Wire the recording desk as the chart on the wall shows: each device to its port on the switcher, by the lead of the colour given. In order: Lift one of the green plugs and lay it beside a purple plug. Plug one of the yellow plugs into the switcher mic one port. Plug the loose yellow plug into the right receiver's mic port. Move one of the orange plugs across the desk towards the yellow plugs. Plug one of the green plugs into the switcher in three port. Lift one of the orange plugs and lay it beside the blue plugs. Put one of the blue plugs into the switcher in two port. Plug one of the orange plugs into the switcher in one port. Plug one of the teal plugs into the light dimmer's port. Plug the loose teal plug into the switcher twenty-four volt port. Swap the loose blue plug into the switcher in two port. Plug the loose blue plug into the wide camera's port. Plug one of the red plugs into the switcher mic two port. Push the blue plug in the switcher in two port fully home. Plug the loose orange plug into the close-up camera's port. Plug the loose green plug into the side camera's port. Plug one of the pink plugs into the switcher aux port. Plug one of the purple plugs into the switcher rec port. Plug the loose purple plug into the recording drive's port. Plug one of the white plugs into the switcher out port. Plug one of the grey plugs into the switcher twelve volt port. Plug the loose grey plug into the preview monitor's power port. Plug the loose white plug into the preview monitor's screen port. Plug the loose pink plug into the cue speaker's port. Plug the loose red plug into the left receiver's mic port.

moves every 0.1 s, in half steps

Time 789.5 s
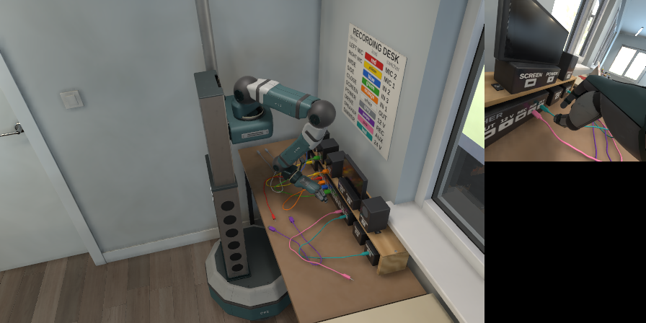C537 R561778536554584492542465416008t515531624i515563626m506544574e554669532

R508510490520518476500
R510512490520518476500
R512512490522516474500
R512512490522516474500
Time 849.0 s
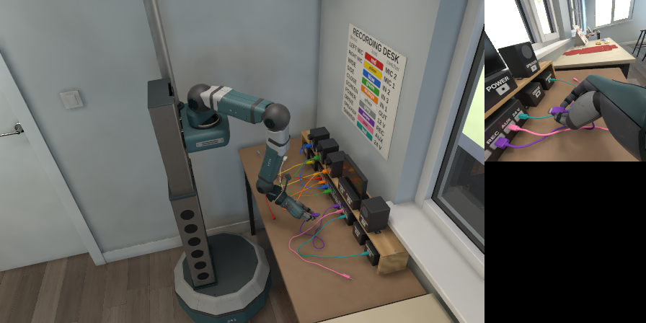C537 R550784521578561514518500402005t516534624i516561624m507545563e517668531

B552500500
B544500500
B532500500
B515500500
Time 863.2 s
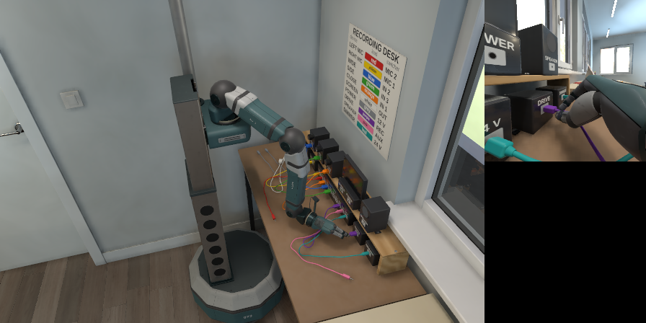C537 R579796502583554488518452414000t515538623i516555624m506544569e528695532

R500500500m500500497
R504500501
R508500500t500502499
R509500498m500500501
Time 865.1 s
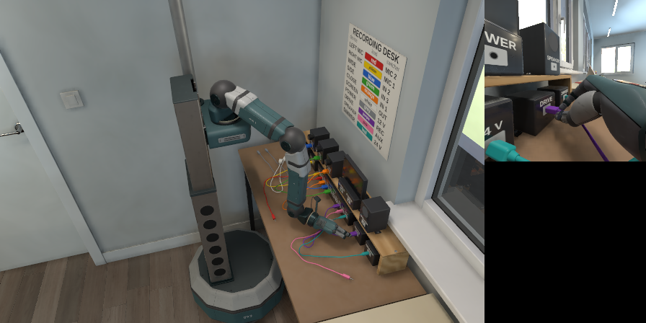C537 R581796502583554488519453414000t515537625i516556625m506544573e528695532

Rt501499500i500501501m500500501
R498500500t500498500i499503501
R498500500t500497500i499504500m500500501
Rt500497500m500500501
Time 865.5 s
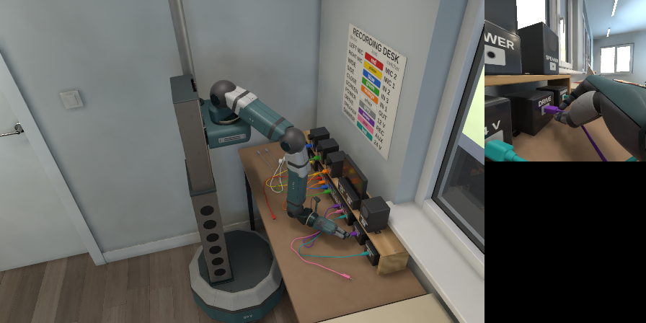C537 R580796501583554488519453414001t515535625i516558626m506544574e528695532

Ri500503500
hold
R501500502i500501500
R500498502
R497490505
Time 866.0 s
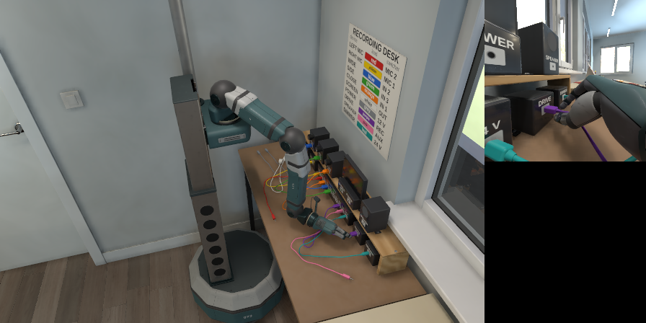C537 R580796502583554488519453414004t515533625i516560625m506544574e528695532

R493480504
R488468491500504500500
R483466477500506500500
R488476481
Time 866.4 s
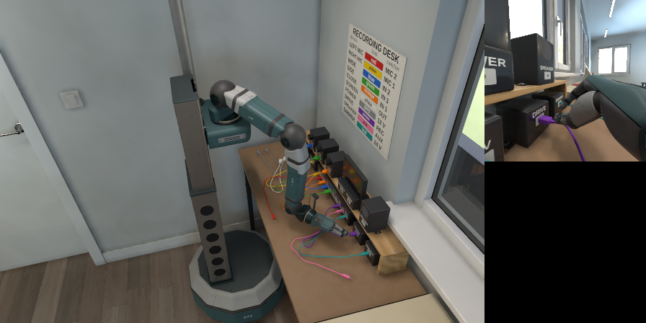C537 R577790499583554486516453414004t515533625i516560625m506544574e528689529

hold
hold
hold
hold
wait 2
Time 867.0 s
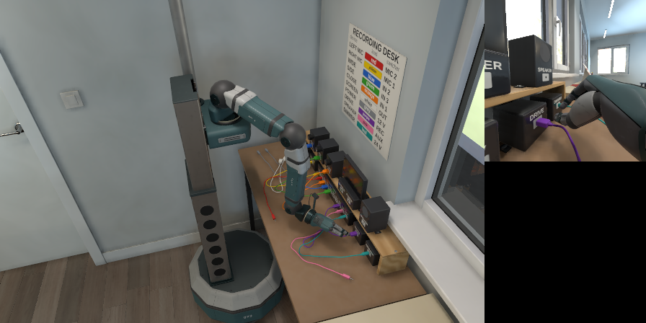C537 R577789499583554486516452414004t515533625i516560625m506544574e528688529

R488488497500502500500t500491500i499509500
R477476495500504500500
R472472496500504500500
R478478497500504500500
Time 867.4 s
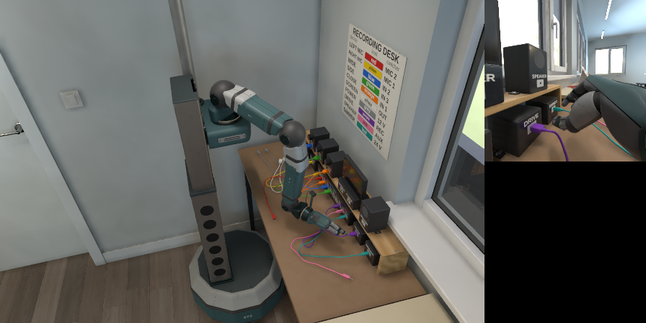C537 R572785498582555484514453413017t515525625i515569625m506544574e527684527

R488488497
hold
hold
hold
B496500500
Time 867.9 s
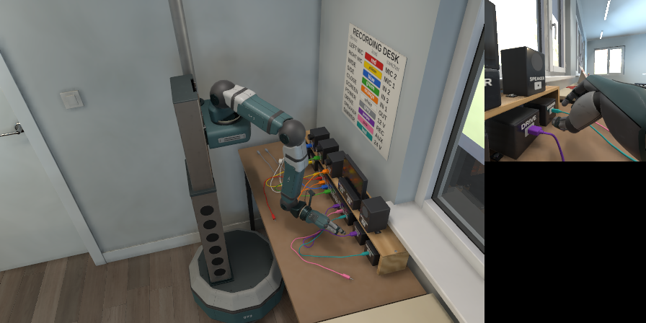C537 R572784498582554483514452413018t515524625i515569625m506544574e527683526

B483500500
R498498500 B468500500
B459500500
B460500500
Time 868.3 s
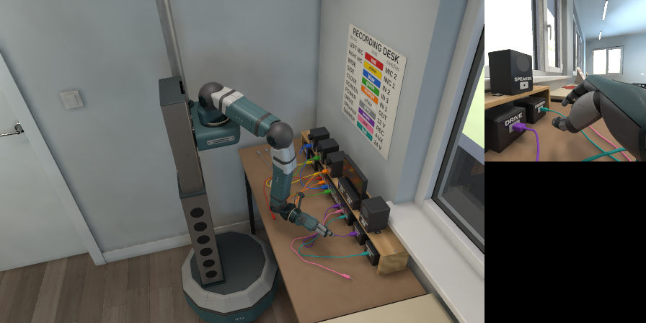C537 R558783495582554483513453413018t515524625i515569625m506544574e516683524

B472500500
hold
hold
hold
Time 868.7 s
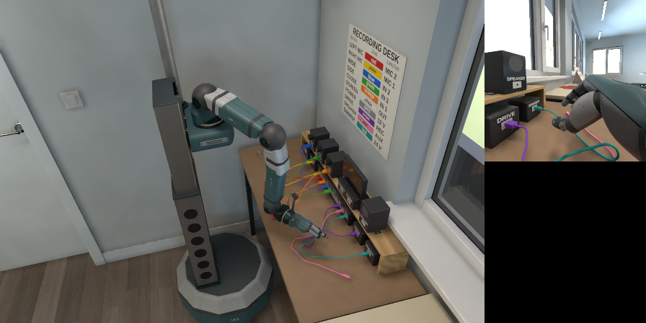C537 R554784494582555483514452413018t515524625i515569625m506544574e509683522

hold
hold
hold
hold
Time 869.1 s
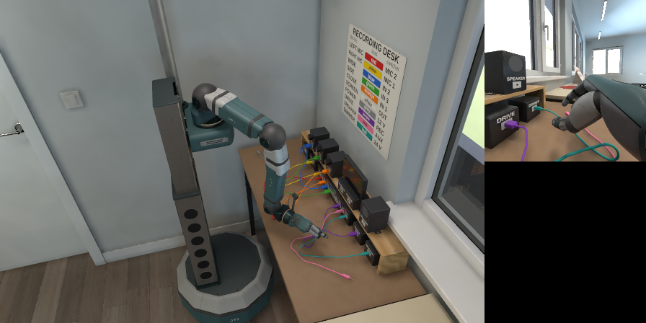C537 R554784494582554483514452413018t515524625i515569625m506544574e509683522

hold
hold
R497484520502498500500
R492466541504494501500
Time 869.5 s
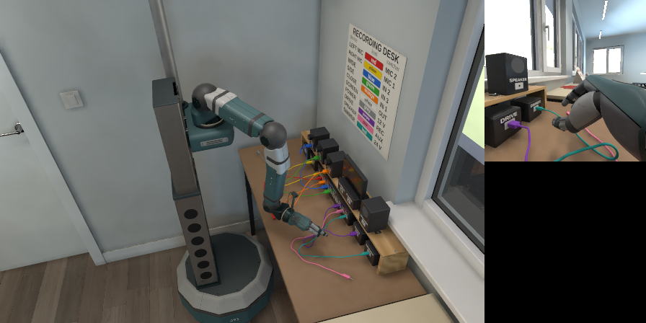C537 R553781497582555485515453413018t515524625i515569625m506544574e510681522

R488446559506492499500
R487438573508490500500
R489438582508488502500
R488444588508486502500
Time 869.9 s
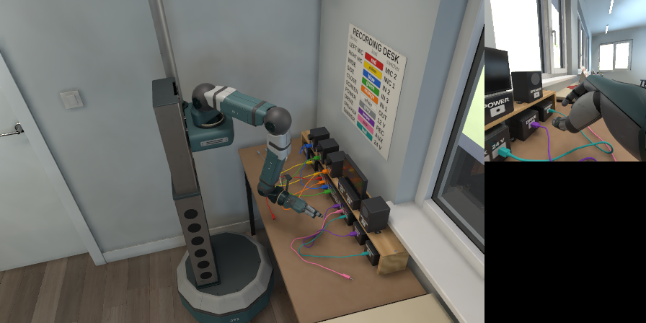C537 R550769512582556493521458412018t515524625i515569625m506544574e514669526

R486454595510484500500
R485464599510484500500
R486476602510482500500
R486486605510480502500
